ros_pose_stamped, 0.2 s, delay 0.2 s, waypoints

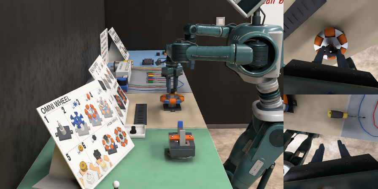R 340 -366 1020, 0 1 -100, 49 -87 -1, 44. L 421 -94 948, 0 0 -100, -63 -77 0, 37. Base. Camera 258 1963 1454, 15 -96 -25, -99 -15 -2
right_pose: {position: {x: 0.3399, y: -0.3657, z: 1.0199}, orientation: {x: -0.968, y: -0.252, z: 0.001, w: 0.003}}
right_gripper: {position: 0.0439}
left_pose: {position: {x: 0.4210, y: -0.0942, z: 0.9480}, orientation: {x: -0.942, y: 0.336, z: -0.001, w: 0.001}}
left_gripper: {position: 0.0371}
base: {forward: 0.0000, left: 0.0000, turn_left: 0.000}

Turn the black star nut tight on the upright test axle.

right_pose: {position: {x: 0.3398, y: -0.3654, z: 1.0202}, orientation: {x: -0.968, y: -0.252, z: 0.005, w: 0.004}}
left_pose: {position: {x: 0.4211, y: -0.0938, z: 0.9482}, orientation: {x: -0.854, y: 0.520, z: 0.001, w: -0.004}}
left_gripper: {position: 0.0269}
base: {forward: 0.0001, left: -0.0006, turn_left: -0.001}
